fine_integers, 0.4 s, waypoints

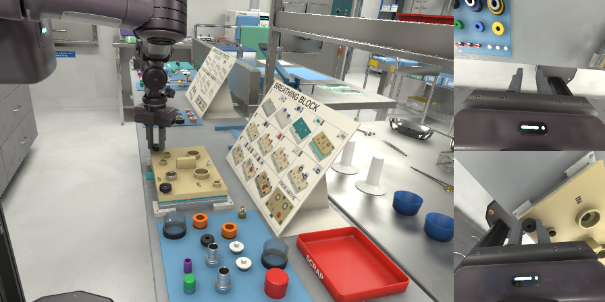R 370 109 919, 0 0 -100, 85 -53 0, 26. L 368 389 1021, 0 0 -100, 0 -100 0, 27. Base. Camera 297 -837 1321, 27 87 -40, 96 -28 6
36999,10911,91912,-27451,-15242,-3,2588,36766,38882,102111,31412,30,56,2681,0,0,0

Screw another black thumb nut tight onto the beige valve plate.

36958,10966,91837,-31380,-1428,31,13,36756,38886,102110,31419,29,59,2681,8,-5,-3
